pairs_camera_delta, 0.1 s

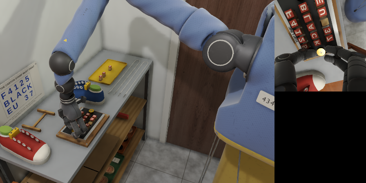R -287 179 1094, -2 79 61, 71 44 -55, 22, tips 0 -22 157, 15 22 160, -15 23 160. Base. Camera 1670, 2 -80 -60

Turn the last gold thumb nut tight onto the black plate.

position x=+0 y=+0 z=+0 rotation rx=+0.0 ry=-0.4 rz=-0.4 grip=+2 thumb thumb_x=+0 thumb_y=-1 thumb_z=+0 index index_x=+0 index_y=+1 index_z=+0 middle middle_x=+0 middle_y=+0 middle_z=+0 | base forward=+0 left=+0 turn_left=+0.0
